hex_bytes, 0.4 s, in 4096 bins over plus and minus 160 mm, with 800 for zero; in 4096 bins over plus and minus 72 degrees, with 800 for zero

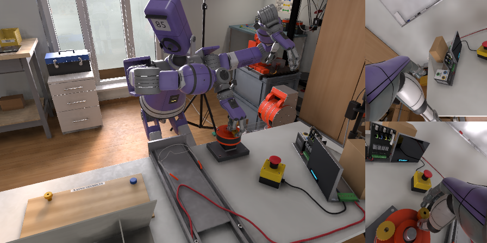R 206 554 879, -1 100 0, 53 0 -85, 26, tips 15 25 125, 24 66 126, 6 67 125, -10 40 59. L 426 353 1103, 0 100 0, -69 0 72, 96, tips 15 12 123, 21 -106 124, 4 -106 125, -13 -107 122. Base. Camera 688, -1 50 87, 100 1 0

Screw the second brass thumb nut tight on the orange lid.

7FF7FB7FD8007FA311AF9800800800800812800800800800800800838800800800800800800000800800800800800800800800800800800800800800800
